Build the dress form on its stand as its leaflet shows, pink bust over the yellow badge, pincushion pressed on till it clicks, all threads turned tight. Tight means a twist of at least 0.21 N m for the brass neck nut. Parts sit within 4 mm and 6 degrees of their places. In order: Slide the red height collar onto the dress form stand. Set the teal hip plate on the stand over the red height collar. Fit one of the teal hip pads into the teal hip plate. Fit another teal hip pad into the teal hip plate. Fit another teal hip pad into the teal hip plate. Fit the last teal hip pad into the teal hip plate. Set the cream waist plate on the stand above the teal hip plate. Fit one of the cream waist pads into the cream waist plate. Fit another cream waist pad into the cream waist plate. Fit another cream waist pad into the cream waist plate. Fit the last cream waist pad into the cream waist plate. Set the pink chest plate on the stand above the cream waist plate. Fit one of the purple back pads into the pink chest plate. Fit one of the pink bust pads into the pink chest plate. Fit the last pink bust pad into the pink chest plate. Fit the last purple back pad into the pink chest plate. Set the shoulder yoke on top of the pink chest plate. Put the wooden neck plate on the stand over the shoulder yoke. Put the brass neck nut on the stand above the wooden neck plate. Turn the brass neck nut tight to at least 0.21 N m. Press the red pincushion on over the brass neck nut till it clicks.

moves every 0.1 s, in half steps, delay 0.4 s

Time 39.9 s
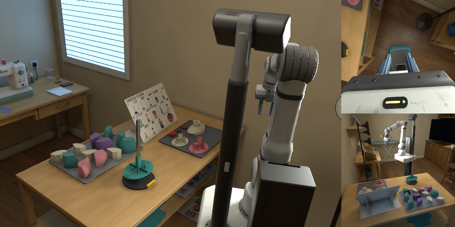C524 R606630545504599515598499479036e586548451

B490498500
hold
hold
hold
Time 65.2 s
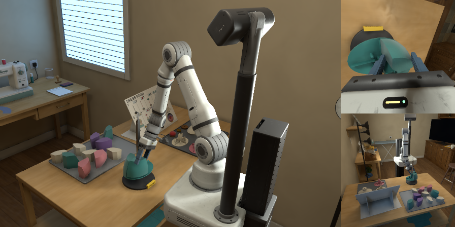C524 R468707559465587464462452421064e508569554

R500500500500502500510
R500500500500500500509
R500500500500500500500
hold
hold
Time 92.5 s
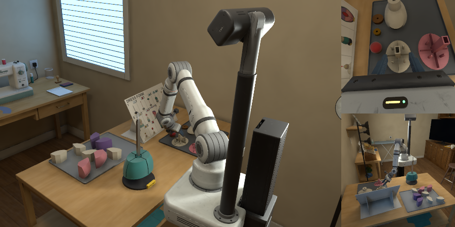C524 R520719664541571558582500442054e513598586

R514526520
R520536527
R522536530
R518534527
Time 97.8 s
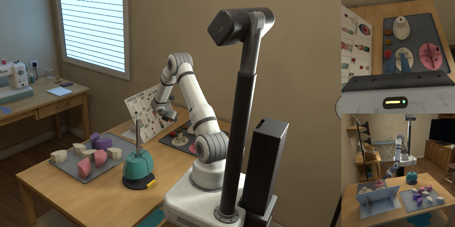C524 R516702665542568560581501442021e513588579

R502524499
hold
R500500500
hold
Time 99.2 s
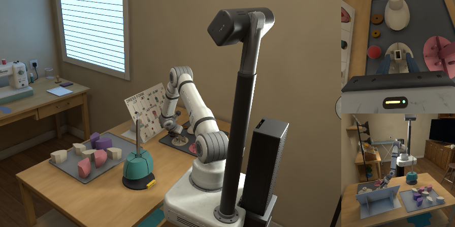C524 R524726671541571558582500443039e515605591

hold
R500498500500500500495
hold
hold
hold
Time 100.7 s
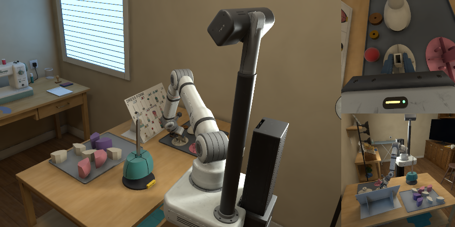C524 R525729673540571558582500443024e516609593

R500500500500500500495
hold
hold
hold
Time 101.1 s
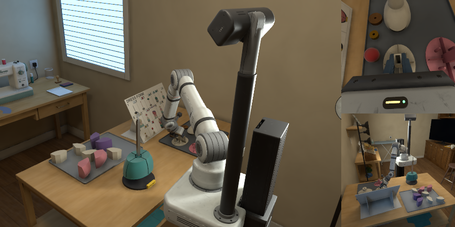C524 R526729674540571558582500443016e516609593

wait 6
R500488500
R500466500
R496436499
R489410495502500500500
R474394488504500499500
R452386478507502498500
R434384468509502496500
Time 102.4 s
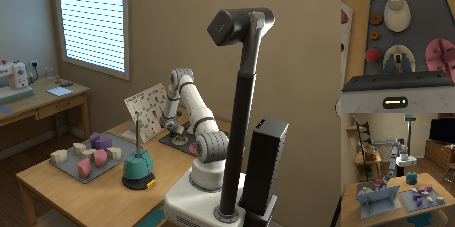C524 R526726674540571558582500443016e517607592

R428384458511502496500
R432386449511502496500
R434388439509504496500
R436390431507504498500
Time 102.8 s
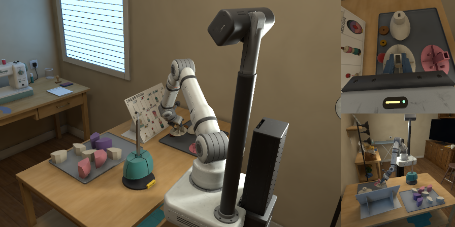C524 R520707671541569560582501443016e516592583

R440394424506504499500
R448396418506502499500
R454400409506504499500
R458404401504504501500
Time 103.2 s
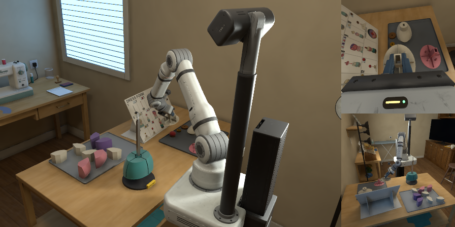C524 R506683661543563564581504442016e511578568

R463408397504504501500
R470412392
R476418385500502502500
R475424381497502503500
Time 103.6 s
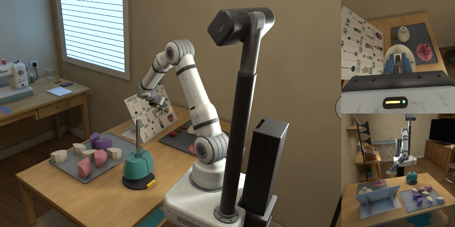C524 R495662644545560566580506440016e511565550

R474432377495502503500
R468440375493500502500
R462446374491498502500
R456454372487498501500
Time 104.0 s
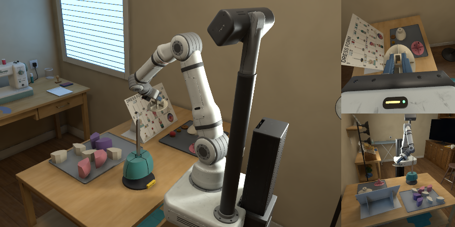C524 R489645623545560567579508439016e517555532

R453460371485496501500
R451472387485494501500
R453488411485494501500
R458508445490496500500
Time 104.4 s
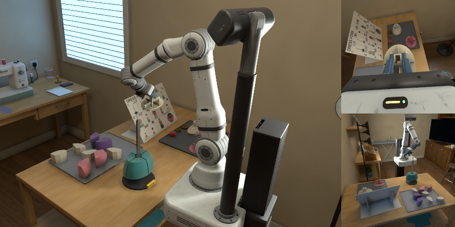C524 R481631594543564564579507440016e528549514

R463524481494498499500
R473526502
hold
hold
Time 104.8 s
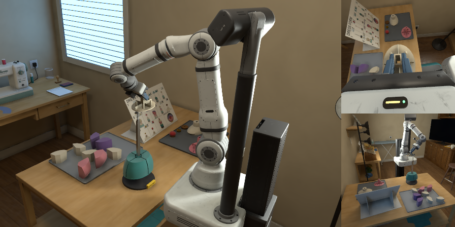C524 R473626574540569560582503442016e530549510

hold
R500500500
hold
hold
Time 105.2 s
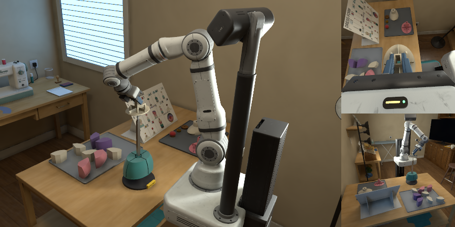C524 R468630572540571558582500443016e524550512

R502508500
R502516500
R500520500
R498520500
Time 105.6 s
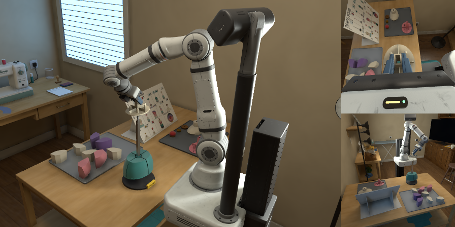C524 R468630572540571558582501443016e524550512

R500524500
R500530500
R500532500
R500532500
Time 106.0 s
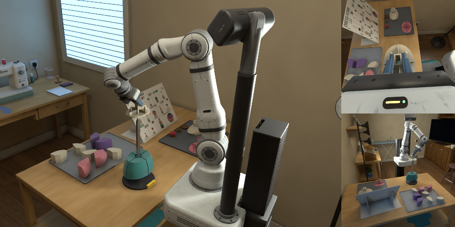C524 R468633572540571558582501443016e523550512

R500530500
R500532500
R500534500
R500538500
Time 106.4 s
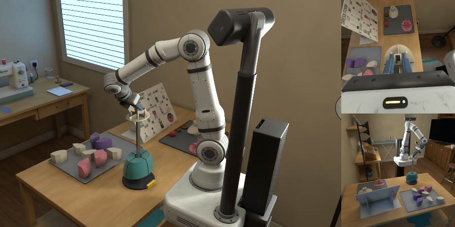C524 R468639572540571558582501443016e520551513

R500554500
R500572500
R500586500
R500590500
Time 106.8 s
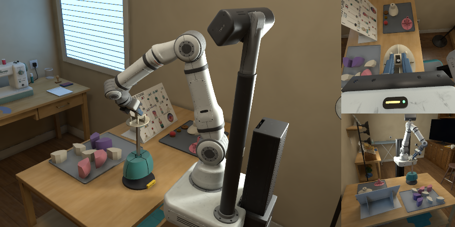C524 R468645572540571558582501443016e517552514

R500592500
R500592500
R500592500
R500588498
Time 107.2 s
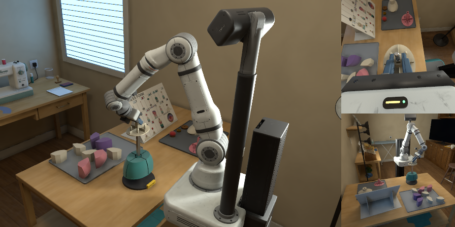C524 R468659572540571558582501443016e509555517

R500576498
R500560500
R500542500
R500528500
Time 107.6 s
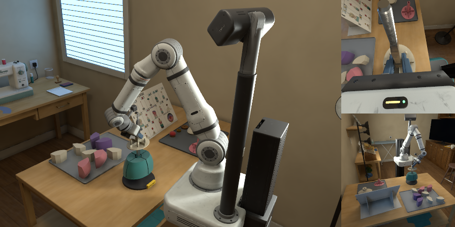C524 R467680572540571558582501443016e493564522

hold
R500504500
hold
hold
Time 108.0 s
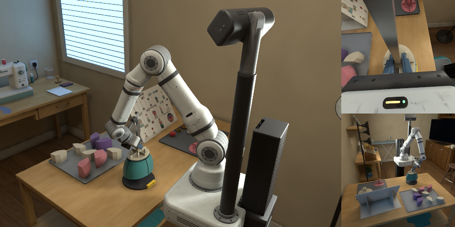C524 R467691572540571558582501443016e487568524

R500500500500500500540
R500500500500500500540
R500500500500500500540
R502498499500500500540
R502498499500500500536
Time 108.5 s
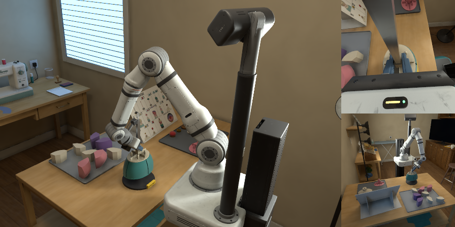C524 R467693572540571558582501443016e485569524

R500500500
hold
hold
hold
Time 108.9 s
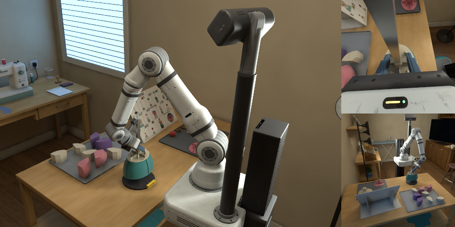C524 R467693572540571558582501443046e485569524

hold
hold
hold
R496490493
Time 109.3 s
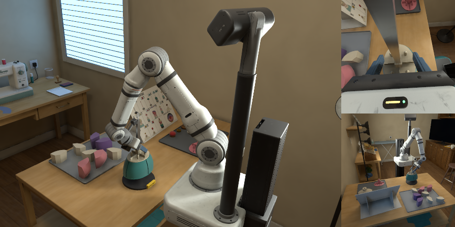C524 R467693572540571558582501443073e485569524

R488476483
R471468477500502502500
R452468476499506506500
R428484493496510509500
R406510517494516515500
R390532538493520521500
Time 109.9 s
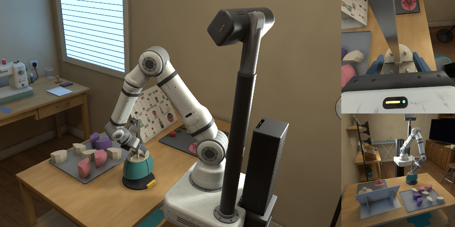C524 R466691571540571558582501443073e486568523

R381540550492522525500
R378542555492522527500
R379542559492522527500
R380544564493522529500
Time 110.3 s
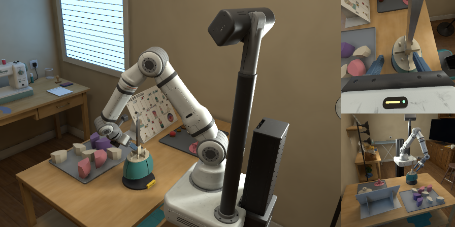C524 R453688569539575554578504438073e484570522

R383542569493520531500
R386542573492520533500
R387540578492520533500
R397544578492520533500
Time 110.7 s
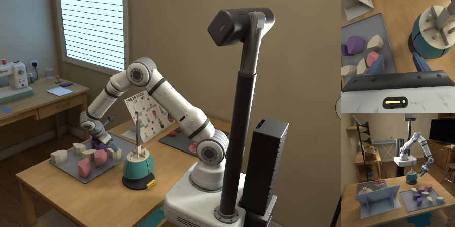C524 R429696580533584543566513426073e473583531

R412546578495516532500
R438546563496512524500
R467544542499506514500
R489532522500502508500
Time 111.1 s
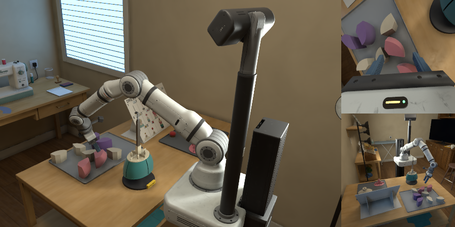C524 R406704594521592534550520416073e464600541

R498516510
hold
hold
hold
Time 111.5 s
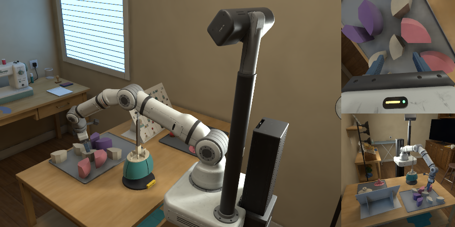C524 R392714607509595529539524411073e460618550

R503514505
R504532509
R503548513
R503550515
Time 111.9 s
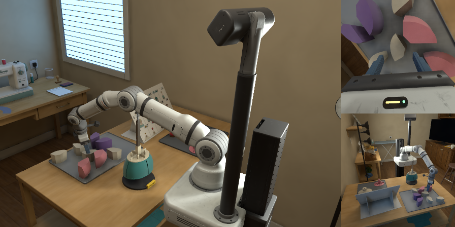C524 R392715608507595530538525411073e460618550

R505546514
R504536511
R502520507
hold
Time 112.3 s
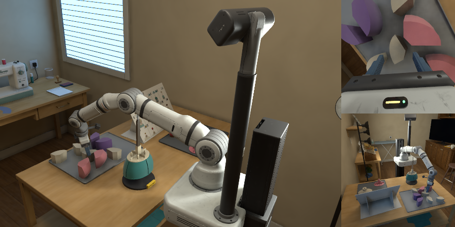C524 R392721609507595530538525411073e460622552

hold
hold
hold
R500500500500500500493
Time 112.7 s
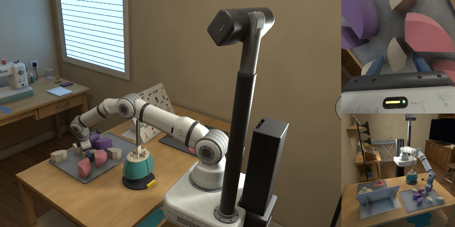C524 R393729611507595530538525411073e459628553

hold
hold
R500498500500500500493
hold
R500500498500500500493
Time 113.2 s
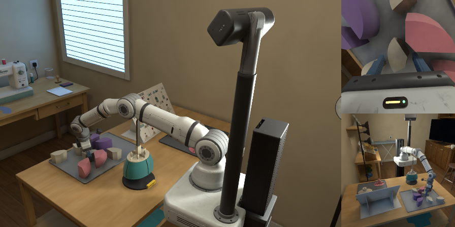C524 R393728612507595530538525411066e459628553

R500500498
R500500500500500500493
hold
hold
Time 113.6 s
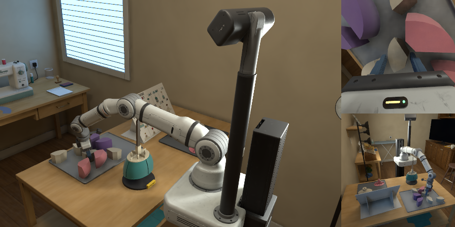C524 R393728612507595530538525411055e459628553

hold
R500498500500500500493
R500498500500500500504
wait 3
R502488500
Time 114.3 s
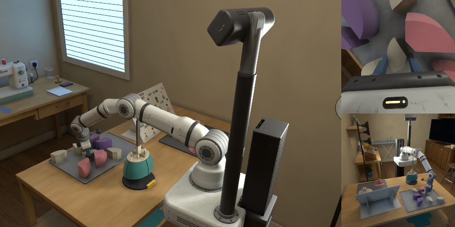C524 R393728612507595530538525411049e459628553

R502466500
R512444509498494500500
R531436526494480499500
R558436549492464500500
R583438565489452502500
R602444572491442502500
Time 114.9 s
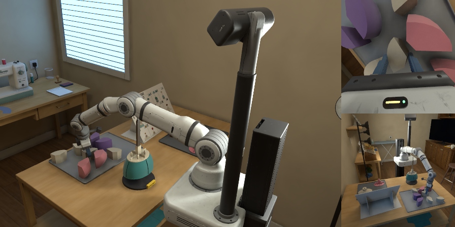C524 R393723612507595530540525412049e460624553

R613456570495438503500
R618478567501438502500
R620504566505440503500
R608536557508448502500
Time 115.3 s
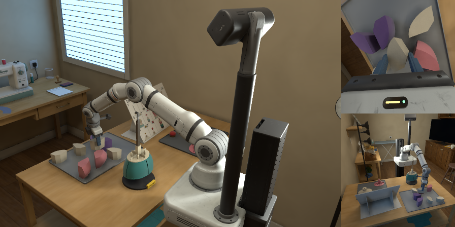C524 R406712622499597525561520424049e468611558

R586562545508460500500
R553572527508476500500
R525564514504488499500
R509542504
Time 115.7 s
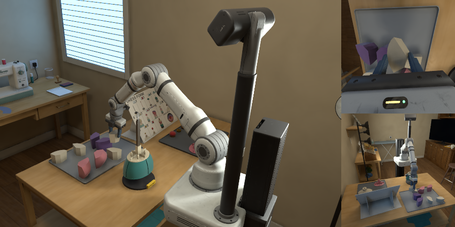C524 R429709635487596523587523456049e485596567

R502518500
hold
hold
hold
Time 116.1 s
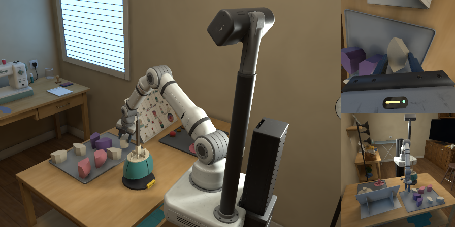C524 R439723641483595525593524471049e489602575

hold
R500508500
R500518500502500500500
R500524500
R500522498
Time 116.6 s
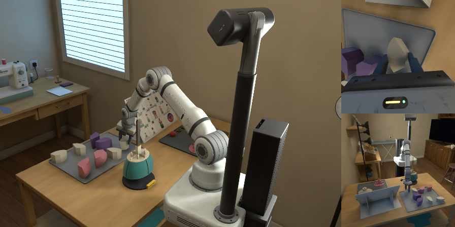C524 R439724641483595525593524471049e489602575

R500514498
hold
hold
hold
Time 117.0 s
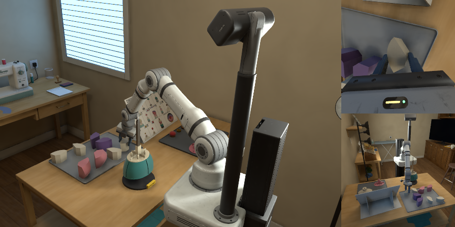C524 R439727641483595526593524471049e489604575

hold
R502498500500498502540
R502498500500498502540
R500500500500500500540
R498500500500500500540
R498500500500500500540
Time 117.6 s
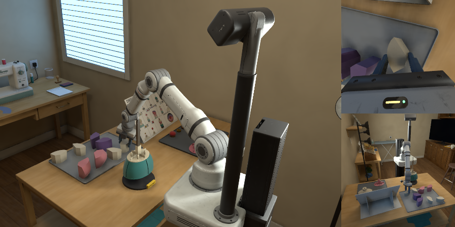C524 R439729640483595526593524471049e488605576

R502498500500500500540
R502498500500500500540
R500500500500500500539
hold
